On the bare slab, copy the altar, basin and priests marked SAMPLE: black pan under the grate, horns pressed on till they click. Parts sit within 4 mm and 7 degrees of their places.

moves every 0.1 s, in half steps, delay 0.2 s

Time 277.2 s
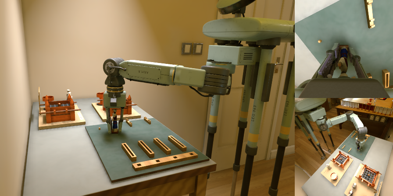C515 R469586465500600500600500505024e555529437

hold
R500484500
R500462500
R500432506500504500500
R499410514501510499500
R496402537500528500500
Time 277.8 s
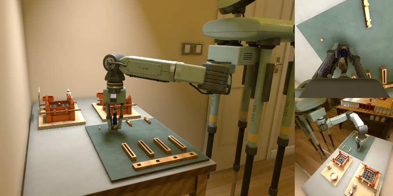C515 R469580465500600500600500505024e555527437

R495412562500546500500e468468524
R492446586500564500500
R489476606500578500500
R490494610500582500500
R490494613501584499500
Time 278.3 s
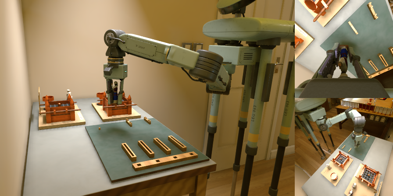C515 R468559481500600500593500465024e549518443

R492494611501582499500
R491494614500584500500
R492494611501584501500
R490492613501584501500e447482557
R489492614501584501500
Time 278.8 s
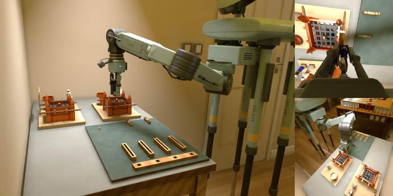C515 R465558511500600500541500409024e533519453

R490492610500582500500
R490494613500584500500
R490494613501584501500
R491492614501586501500
R490496607501582501500
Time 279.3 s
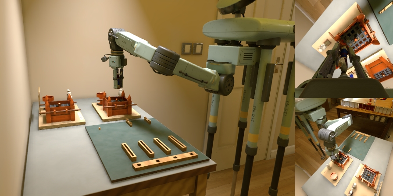C515 R462556542500600500463500407024e517517471

R490516602501576501500
R492538589501566501500
R495562559501546501500e482512539
R496578528501522501500e491514511
R498586513501510501500
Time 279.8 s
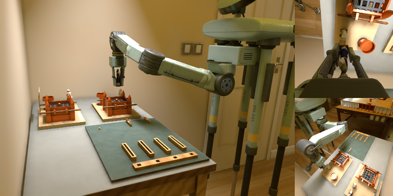C515 R459560570500600500412500453024e504521493

R498584507501506501500
R500564503
R501544499
R500522497
R499508499
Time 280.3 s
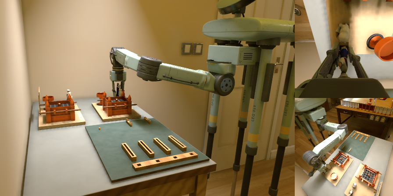C515 R459581573499600500408500461024e502528494

hold
hold
R500504500
R501510501
R501512501
R500510500
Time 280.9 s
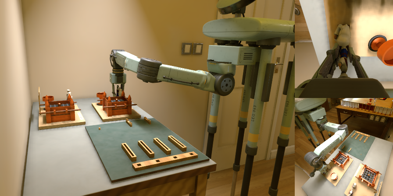C515 R459583573499600500408500460024e502530493

R500506500
hold
hold
R500504500500500500516
hold
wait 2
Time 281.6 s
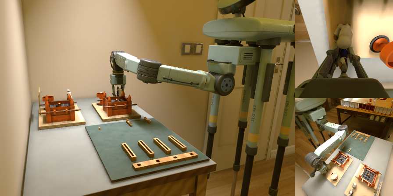C515 R459585573499600500408500460024e502530493

hold
hold
R503494500
R501480501
R500458500
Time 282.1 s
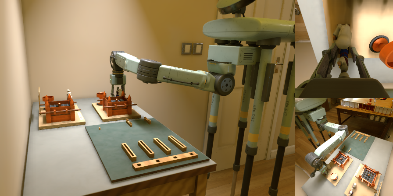C515 R459585573499600500408499460040e502530493

R500434500
R499420499
R500416500
R500416500499500499539
R501412501
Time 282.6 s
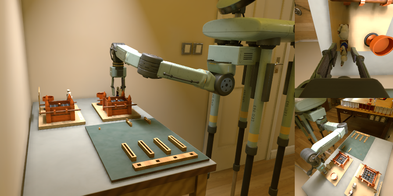C515 R459571573499600501408500461040e503524494

R522418509
R557426523
R579448533500500500500
R586472537
R574490530
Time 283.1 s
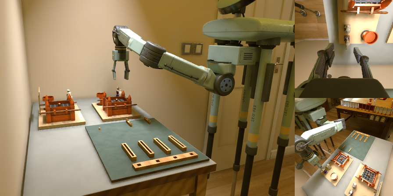C515 R465549575500600500408500460062e506513498

R554496523
R531498512
R513500505
hold
hold
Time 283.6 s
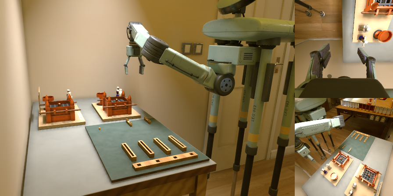C515 R482545582499600500408499460079e508508499

hold
hold
hold
hold
hold
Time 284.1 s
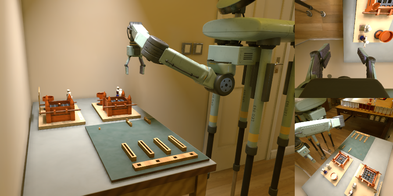C515 R482545582500600500408500461079e507508499

hold
hold
hold
hold
hold
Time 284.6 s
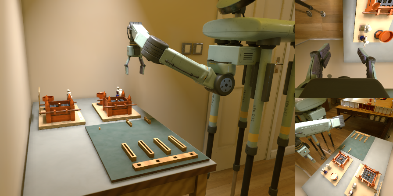C515 R482545582500600500408500461079e507508499

done
